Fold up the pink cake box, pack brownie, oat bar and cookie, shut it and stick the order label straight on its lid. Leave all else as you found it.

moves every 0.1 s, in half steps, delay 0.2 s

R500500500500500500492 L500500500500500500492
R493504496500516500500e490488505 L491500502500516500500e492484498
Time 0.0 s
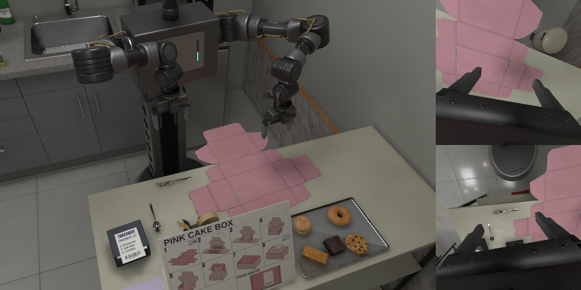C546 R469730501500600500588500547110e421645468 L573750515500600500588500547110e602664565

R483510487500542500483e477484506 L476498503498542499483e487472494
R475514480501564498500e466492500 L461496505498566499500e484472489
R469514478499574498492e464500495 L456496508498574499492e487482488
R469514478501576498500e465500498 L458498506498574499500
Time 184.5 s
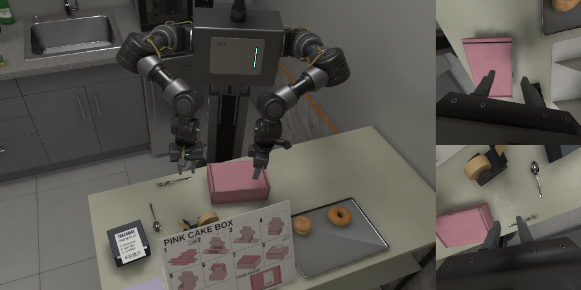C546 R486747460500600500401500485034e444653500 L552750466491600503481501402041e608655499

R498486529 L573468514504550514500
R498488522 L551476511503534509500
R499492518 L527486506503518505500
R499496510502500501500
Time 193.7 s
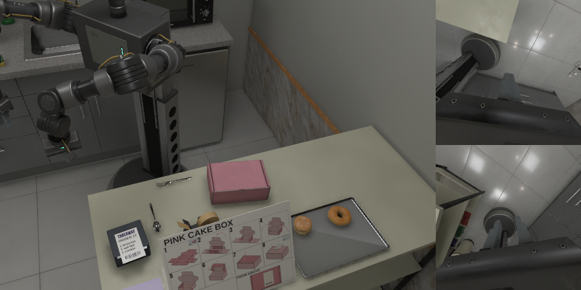C546 R319743493500600500405500531030e294650545 L394743458490598518414500449000e457650466

B516502592
B516502592
B516502590
B517502591
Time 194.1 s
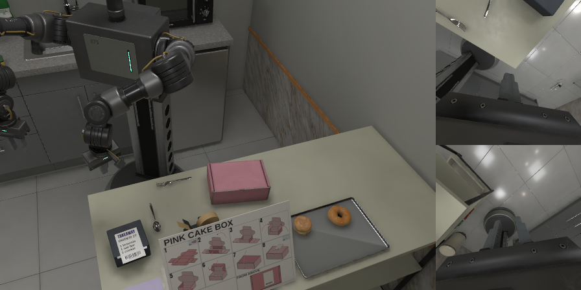C546 R347743464500600500400500505030e309650508 L428743450485598515431500428000e488651474

B517502589
B516502586
B516502585
B515501582
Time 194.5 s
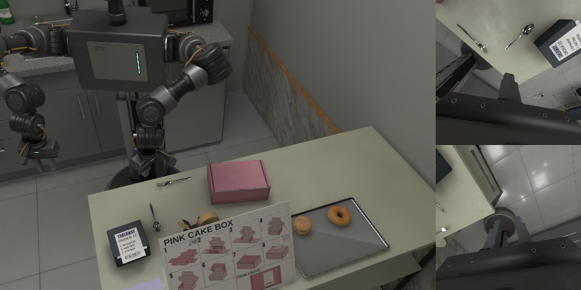C546 R377743446500600500402500482030e333650476 L459743450482598511449500414000e514651490

R499498504 B515501580
B514501577
B513501575
B512501571
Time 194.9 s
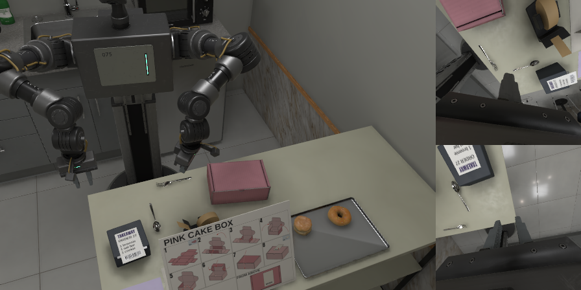C546 R415743434500600500410500457030e361650454 L493743459480598506473500404000e534651509

B512501566
B512501563
L498500499 B511501557
R498500499 B510501554
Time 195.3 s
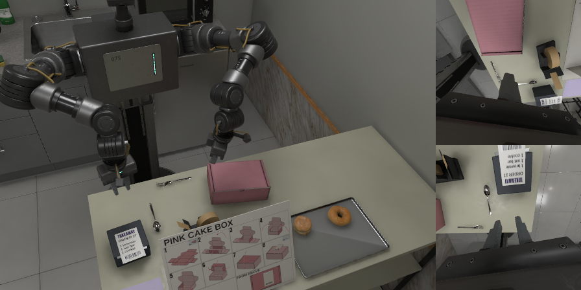C546 R441743431500600500418500442030e387650441 L514743470479598502490500400000e547651528

B508501548
B507501543
R496498501 L498498501 B507501538
B506501532
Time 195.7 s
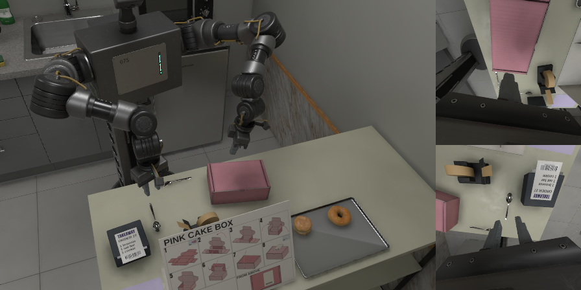C546 R466743433500600500429500430030e408650435 L532743483479598499506500400000e554651543

L499500498500502500500 B505501526
L499500498 B503501520
R498500499 B502501515
R496500501 L496498501 B501501509
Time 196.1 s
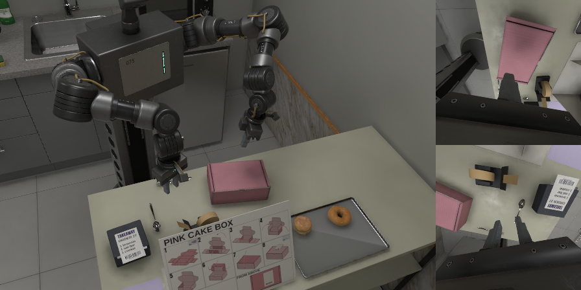C546 R478743435500600500435500424030e420650432 L539743490479598497513500401000e557651552

hold
R498500499
hold
hold
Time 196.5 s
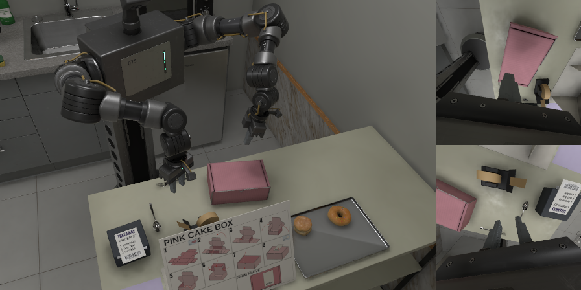C546 R479743436500600500436500423030e422650432 L540743492479598497515500401000e557651554

hold
R470508476510504486500 B500500500
R440514451523510473500
R411520427529514465500
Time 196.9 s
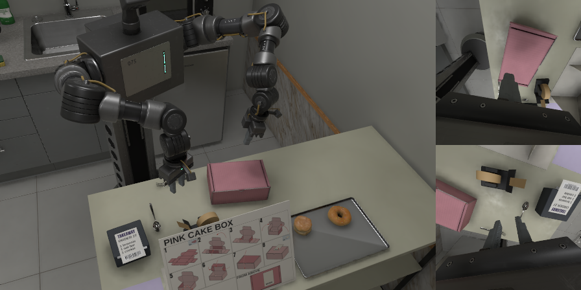C546 R479743436502600502436502423030e420650431 L541743492479598497515500401000e557651554

R408522424532514464500
R411520427532514464500
R418518434532514464500e338566483
R420514434530512463500
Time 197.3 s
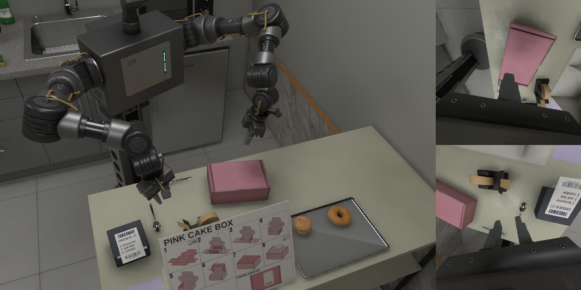C546 R464747423522596518433528431030e386662419 L540743492480598497515500401000e557651554

R416516431530512463500
R413516428530514463500
R414516426530514463500
R416514427529514465500
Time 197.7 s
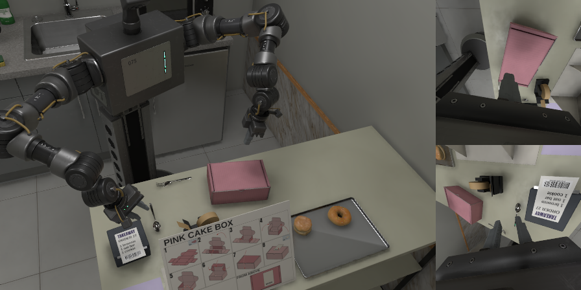C546 R449749411546583533438556445030e362674420 L541743492479598497515500401000e557651554

R417512427529512465500
R417512427531514466500
R417512427532514464500
R417512427529512465500
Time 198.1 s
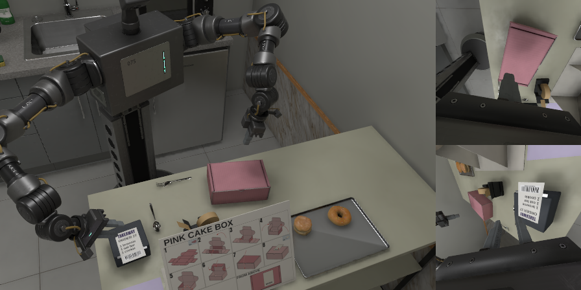C546 R431752395568559543452581466030e352684422 L540743492479598497515500401000e557651554

R420512432527512466500
R445508454519508479500
R473504479510504488500
R497498495
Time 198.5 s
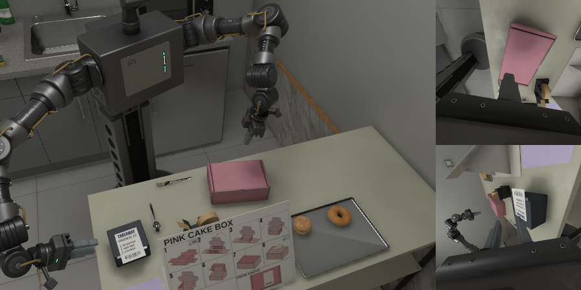C546 R417754384581538546466593483030e354696421 L540743492480598497515500401000e557651554

hold
hold
hold
hold
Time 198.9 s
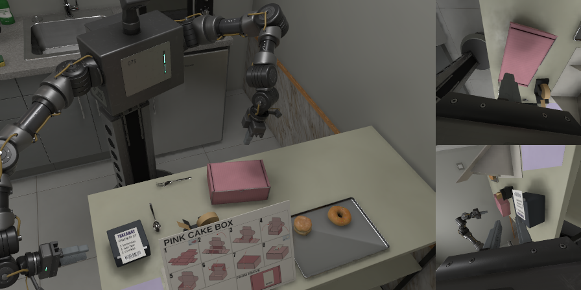C546 R416754382582534546469594485030e355698421 L540743492479598497515500401000e557651554

R529530500503500497500
R556560500504500493500
R577584500505500491500
R576584496505502491500
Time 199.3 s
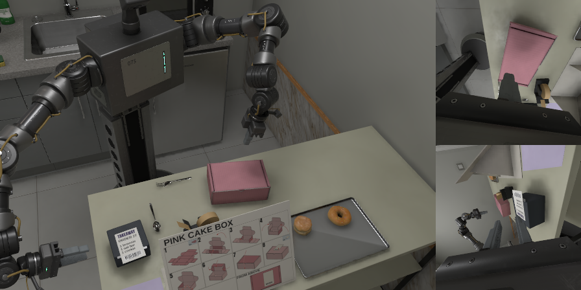C546 R420759382582532547471595486030e359703420 L540743492480598497515500401000e557651554

R574572503504502493500
R567558512502502494496
R561538520
R553524524501500498500
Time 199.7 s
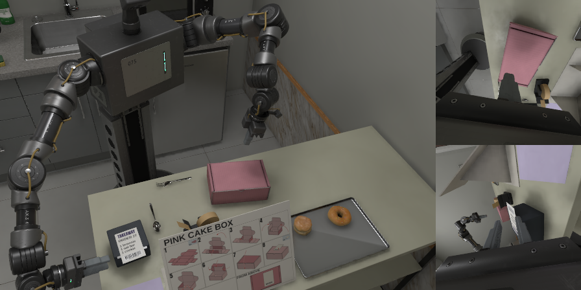C546 R432772382584527547475596489030e374718421 L540743492479598497515500401000e557651554

R543514523
R530510517
R516504509
hold
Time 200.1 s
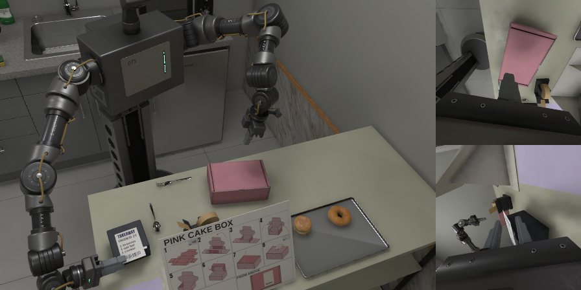C546 R443777387584526547476597489030e376720421 L540743492479598497515500401000e557651554

hold
hold
R498500499500500500474
hold
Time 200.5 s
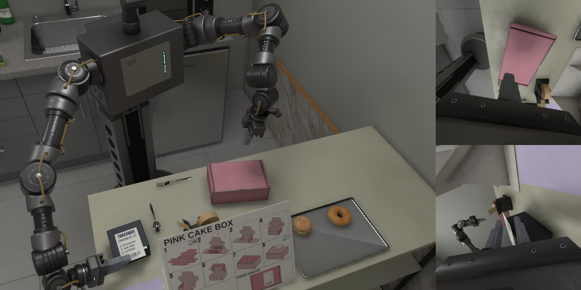C546 R443777387584526547476597489026e376720421 L540743492479598497515500401000e557651554

hold
R499504502
R499504502
R499502502
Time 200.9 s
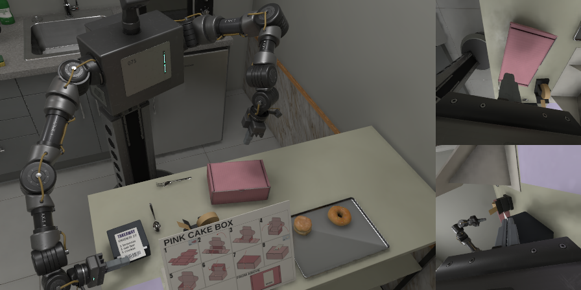C546 R443776387584526547477597489000e376720421 L540743492479598497515500401000e557651554

R499494502
R499482502
R499466502
R500454500
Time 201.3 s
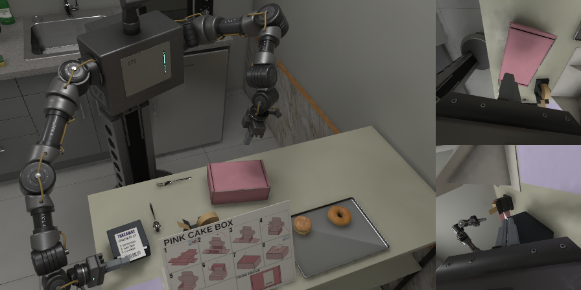C546 R443776387584526547476597489000e374719421 L540743492479598497515500401000e557651554

R497436497498500501500
R489418495498500506500
R485418493496500505500
R487444496499500504500
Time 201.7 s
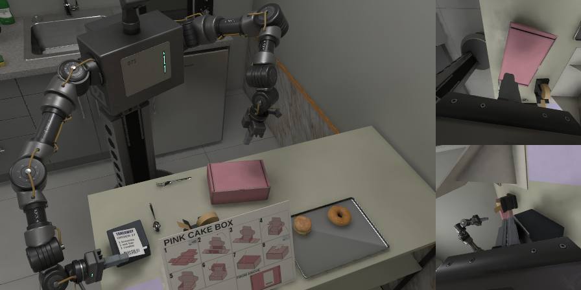C546 R443764386584527547475596488000e367710420 L540743492479598497515500401000e557651554

R494474498499500502500
hold
hold
hold
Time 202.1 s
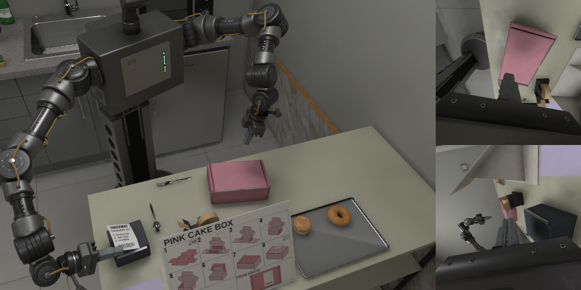C546 R441757386584529546473596488000e364705420 L540743492479598497515500401000e557651554

hold
R531488530500502500500
R564476557499506502500
R588464576499508502500
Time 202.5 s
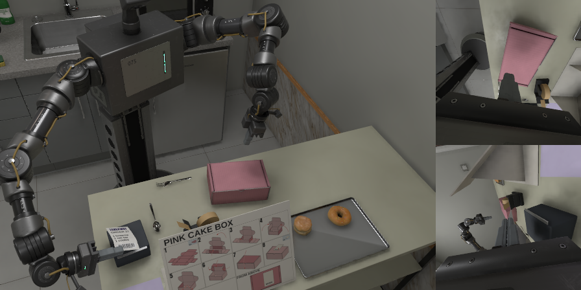C546 R442757387584529546473596488000e363705420 L540743492479598497515500401000e557651554

R586460576499508502500
R586460576499508502500
R588464576499508502500
R590472577499510502500
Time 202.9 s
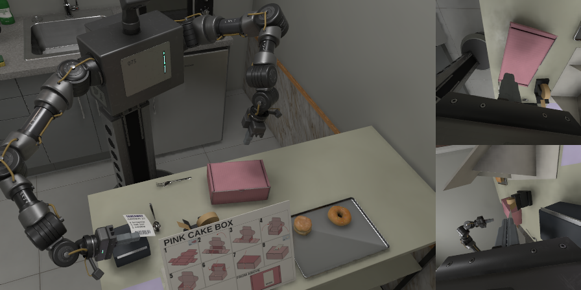C546 R458750401585531542471595489000e356706422 L540743492479598497515500401000e557651554

R591478579499508502500
R592484582499508502500
R592490582499508502500
R591496579499510502500e548518492
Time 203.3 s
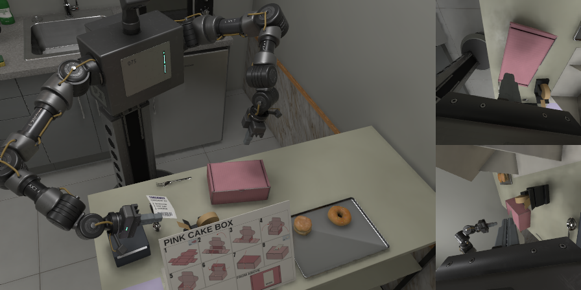C546 R473746413587532538469595490000e359709422 L540743492479598497515500401000e557651554

R591496579499508502500
R589496579499508502500
R591496579499508502500
R591500579499508502500
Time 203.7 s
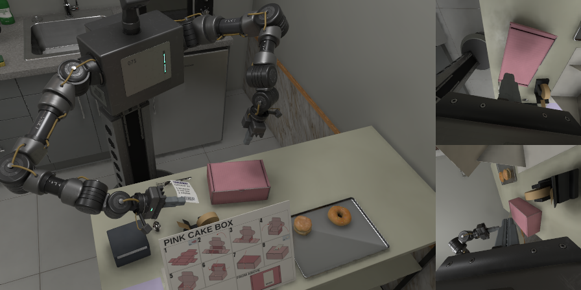C546 R490745428588534533467594491000e369713420 L540743492479598497515500401000e557651554

R591504579499508502500
R589512579498508501500
R589520579497510503500e595530510
R587526578499510504500e599532517
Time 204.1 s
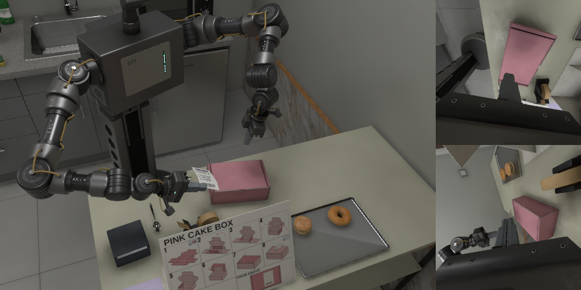C546 R510746445590535527466594493000e385719421 L540743492479598497515500401000e557651554

R588528576499508502500e599532524
R584536573499508502500
R578544567499508504500 L501502498499500502500
R554556550497506510500 L511516484498500508500
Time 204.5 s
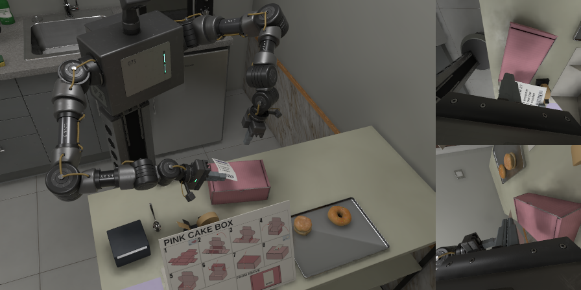C546 R524750457590537523464593494000e403725425 L540743492479598497515500401000e557651554

R529560528498504514500 L521530471498500514500
R510566509497502516500 L529542461496500520500
R502568501497502516500 L529542459496500520500
R500554500498500512500 L521528473498500514500
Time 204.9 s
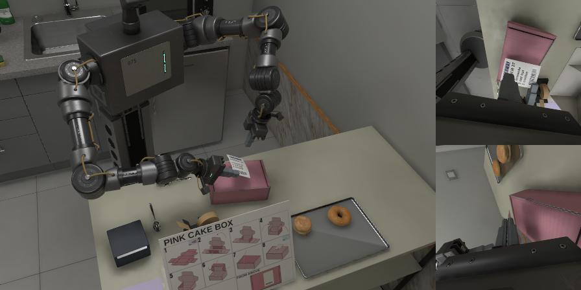C546 R534760466588542519458590494000e413730430 L543746489474596496515500401000e558656551

R499534502498500508500
R498518501499500504500
R498510501499500504500
R498506499
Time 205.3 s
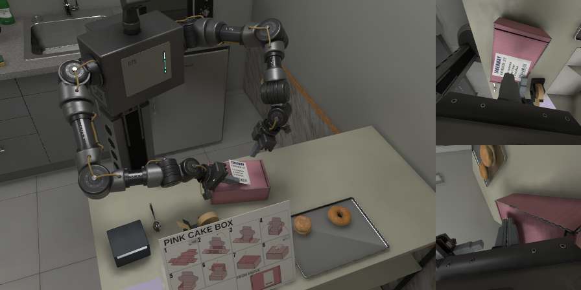C546 R534770466585549518451587493000e415731431 L546751484466594495515500401000e558661548

hold
hold
L500500500
hold
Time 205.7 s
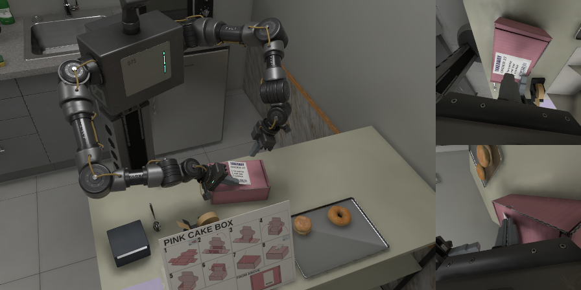C546 R534771466585550518450586493000e416731431 L546751484466594495515500401000e558661548

hold
L479524508
L459550517
L443568525
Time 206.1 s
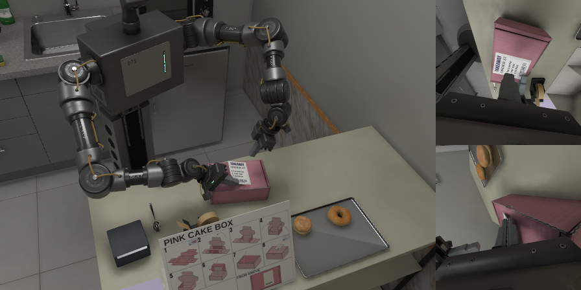C546 R534771466585550518450586493000e416731431 L546751484466594495515500401000e559662548

L445568523
L453574517
L465576512e503546489
L477564506
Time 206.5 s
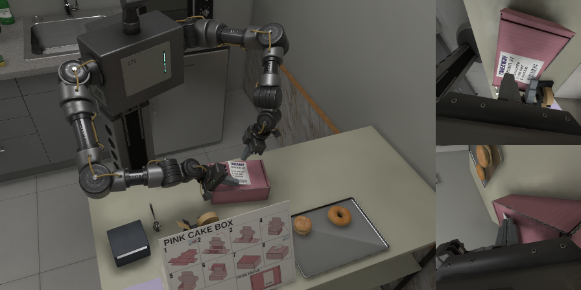C546 R534771466585550518450586493000e416731431 L536763488466594495515500401000e562670549

L491542502
hold
R500498500500500500513 L499508502
L499508502
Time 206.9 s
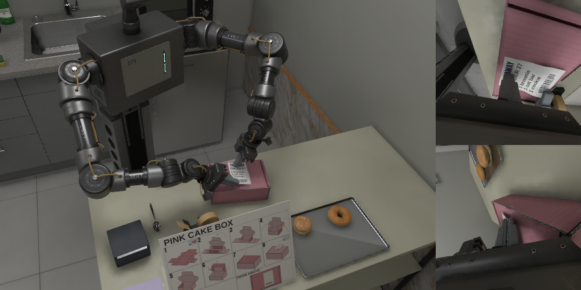C546 R534771466584550519450586493000e416731431 L533773489466594495515500401000e562675548

hold
hold
hold
R502496499
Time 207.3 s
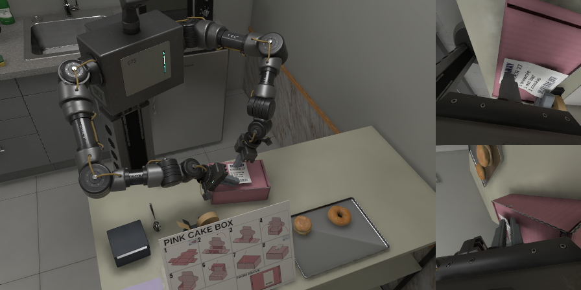C546 R533771466584550519450586493013e416731431 L533773489466594495515500401000e562675548

R502494492501500498500
R499492475
R490492455501500498504 L499506502
R472474446500500494500 L500496500
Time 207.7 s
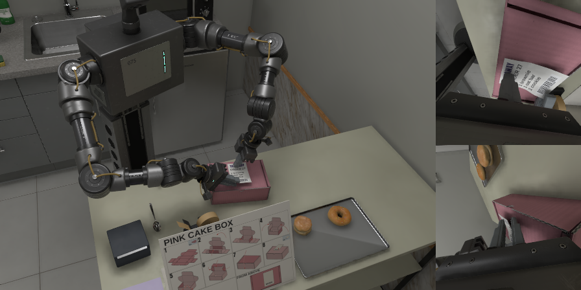C546 R534770465585550519451587493013e415731431 L533773489466594495515500401000e562675548

R450454450502500488515e432480469 L501486496
R429442471502500486500e416478468 L504486474
R416440487503500490511 L506492454
R412444501502500492500 L504508457
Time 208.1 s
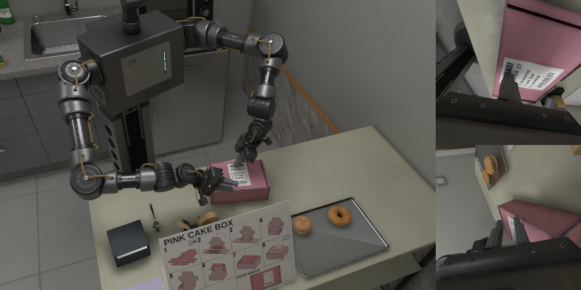C546 R528764456587545519455589493028e404727426 L533772489466594495515500401000e561674547

R414448501502500492511 L502520478
R415448506500500492500 L502520494
R419450507500498492500 L502508501
R444466504 L502496499
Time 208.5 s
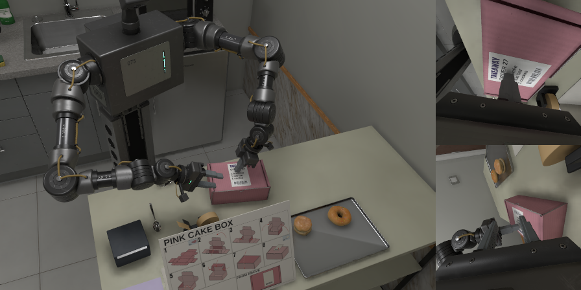C546 R509752456590540519461592495050e387723422 L533773482466594495515500401000e558676542

L504486495
L506486473
L509494455
R499500502 L506510460
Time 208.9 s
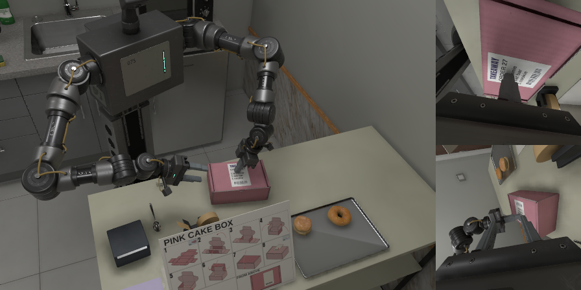C546 R502748456591538520463593494050e380721422 L534772481466594495515500401000e557675541

L501520477
L500518494
hold
L502496501
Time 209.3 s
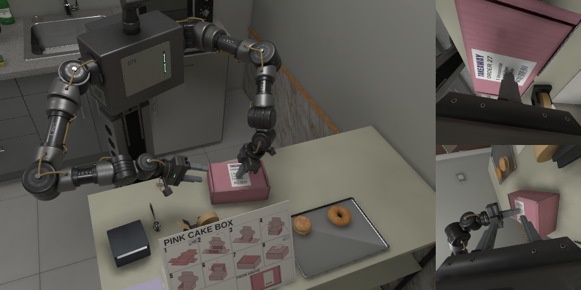C546 R502748456591538520463593494050e380721422 L535774475466594495515500401000e554678536

L501486496
L504486472
L506492452
L504510457
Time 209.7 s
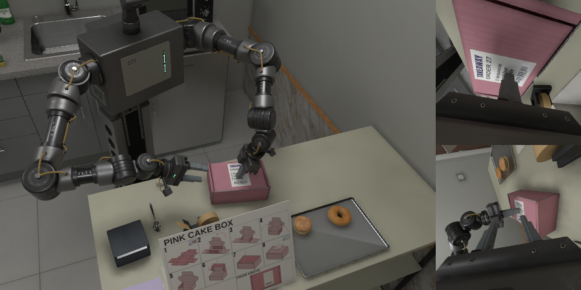C546 R502748456590538520463593494050e380721422 L535772475466594495515500401000e553677535

L502522478
L501520496
hold
L501494502
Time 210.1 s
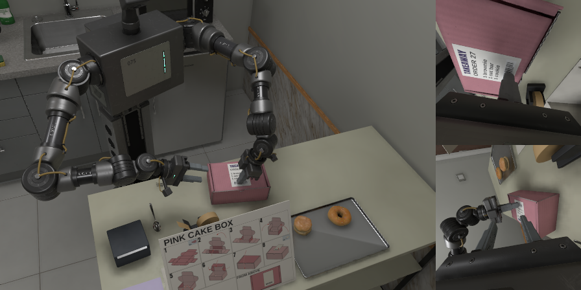C546 R502748456591538520463593494050e380721422 L535774468466594495515500401000e548680530

L503476505500500500517
L512440516
L522406530501500498538e518420537
L537390543501500490500
